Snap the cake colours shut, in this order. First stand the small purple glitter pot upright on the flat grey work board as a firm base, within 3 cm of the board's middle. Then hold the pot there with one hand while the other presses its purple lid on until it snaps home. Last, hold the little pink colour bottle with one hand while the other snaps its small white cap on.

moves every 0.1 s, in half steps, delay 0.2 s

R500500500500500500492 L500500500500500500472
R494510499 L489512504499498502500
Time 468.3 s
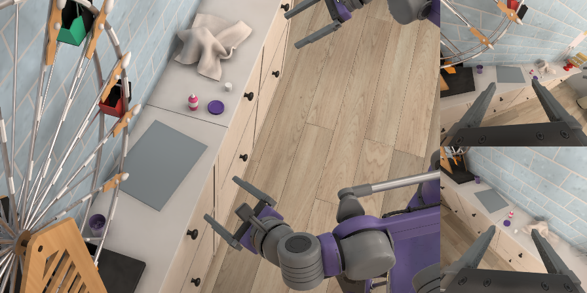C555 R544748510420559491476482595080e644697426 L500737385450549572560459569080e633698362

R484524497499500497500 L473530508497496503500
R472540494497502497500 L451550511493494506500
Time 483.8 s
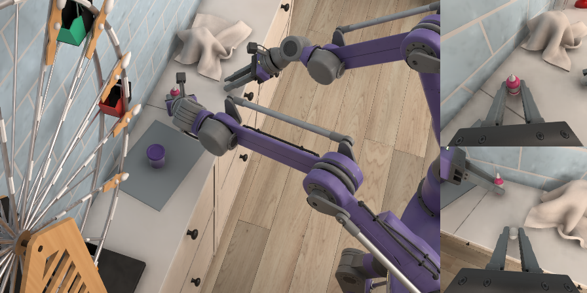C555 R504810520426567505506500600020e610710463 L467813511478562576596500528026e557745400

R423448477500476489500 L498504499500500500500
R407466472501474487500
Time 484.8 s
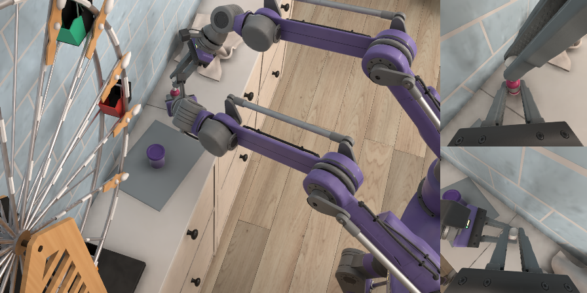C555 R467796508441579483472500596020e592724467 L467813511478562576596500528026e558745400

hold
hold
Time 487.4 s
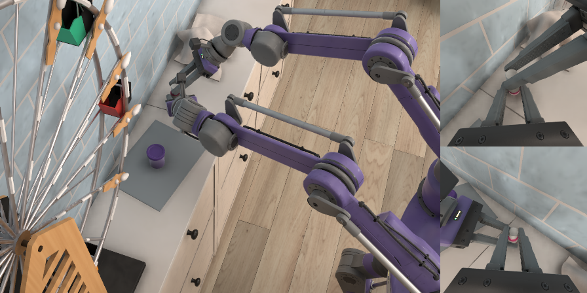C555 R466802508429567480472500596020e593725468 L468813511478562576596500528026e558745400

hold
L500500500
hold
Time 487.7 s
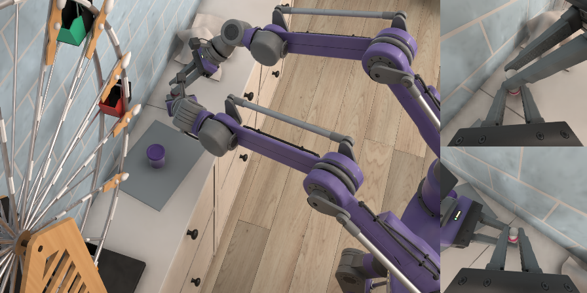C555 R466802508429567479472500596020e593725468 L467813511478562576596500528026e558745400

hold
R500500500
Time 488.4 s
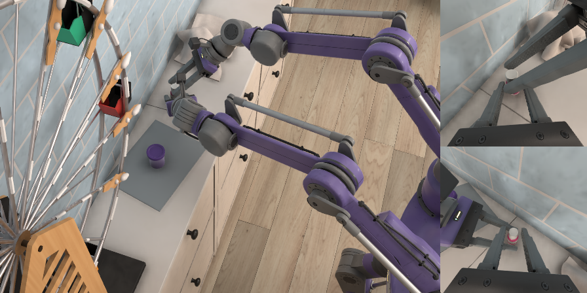C555 R466802508429567479472500596040e593725468 L467813510478562576596500528045e558745400

R512486503 L504490486
R527468508 L508478468
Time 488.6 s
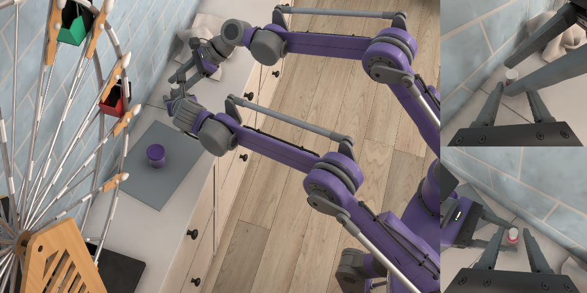C555 R466802508429567479472500596042e593725468 L467813511478562576596500528046e558745400

R545446511 L516458450
R561432512500500500538 L525442439500500500534
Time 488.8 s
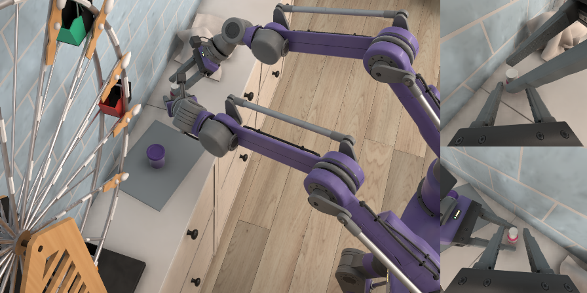C555 R468800508429567479472501596042e593724468 L468812509478562576596500528046e558744399

R568428510 L530432437
R570428509 L533428440
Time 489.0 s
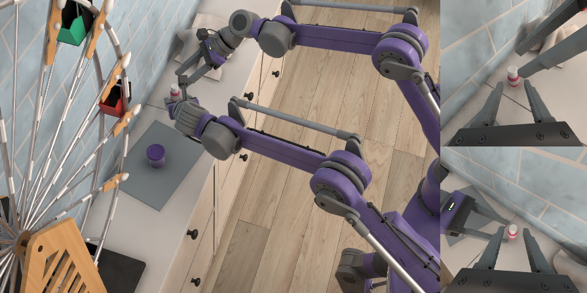C555 R473794510429567479473501596042e597720467 L470807503478562576596500528046e560738396

R563438506 L531436450
R550452505 L526450461
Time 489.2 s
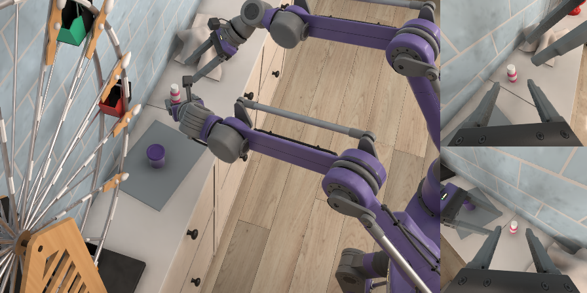C555 R481786511429567479473500596061e603715465 L473799496478562576596500528069e564729391

R530472502 L514470478
hold
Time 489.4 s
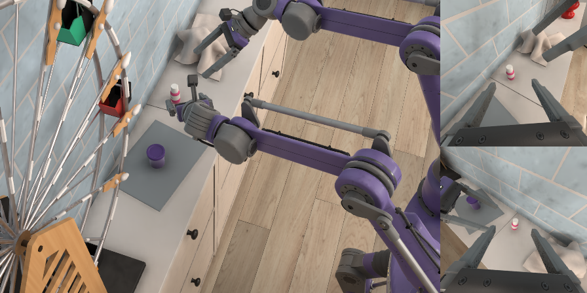C555 R487779511429567479473500596080e609710462 L477793491478562576596500528080e568722386

L498500499
hold
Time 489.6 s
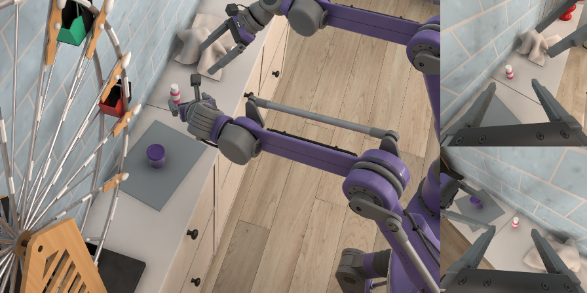C555 R490777512429567479473500596080e611708461 L478790489478562576596500528080e570719384

L500500500
hold
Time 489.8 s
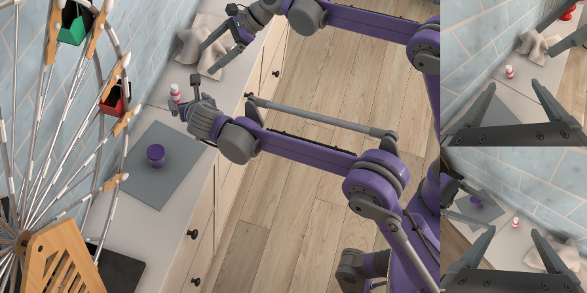C555 R490777512429567479472501596080e612708460 L478790489478562576596500528080e571719384

hold
hold
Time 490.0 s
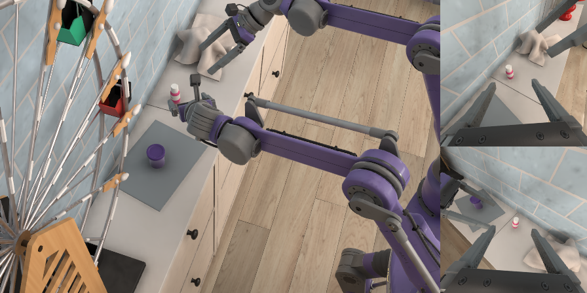C555 R490777512429567479472501596080e611708460 L478790489478562576596500528080e571719384

hold
hold
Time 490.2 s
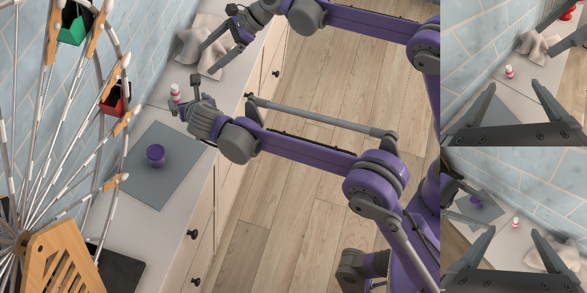C555 R490777512429567479472501596080e611708460 L478790489478562576596500528080e571719384

hold
hold
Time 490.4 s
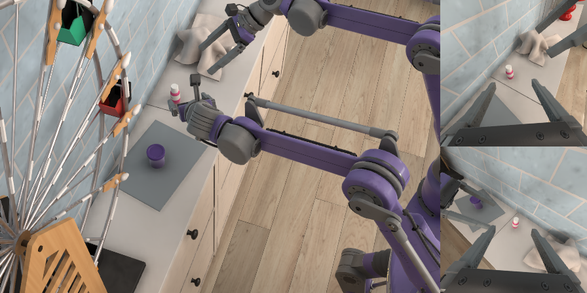C555 R490777512429567479472501596080e611708460 L478790489478562576596500528080e571719384

hold
hold
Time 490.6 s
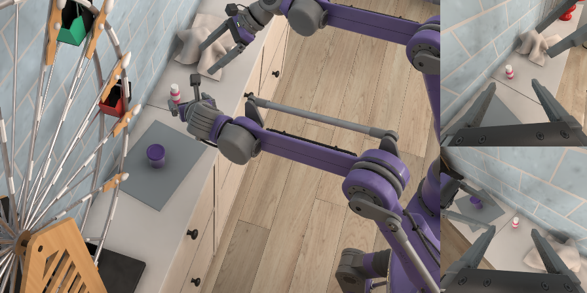C555 R490777512429567479472501596080e611708460 L478790489478562576596500528080e571719384

done
